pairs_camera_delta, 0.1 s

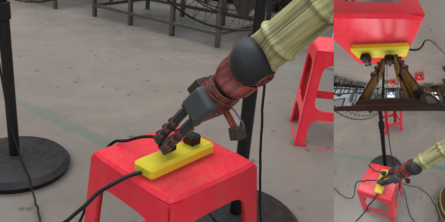R 9 58 999, -49 51 70, -71 24 -67, 29. Camera 962, 5 -93 -38

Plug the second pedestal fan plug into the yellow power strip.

position x=-1 y=+6 z=+4 rotation rx=-0.1 ry=+0.0 rz=+0.0 grip=-29
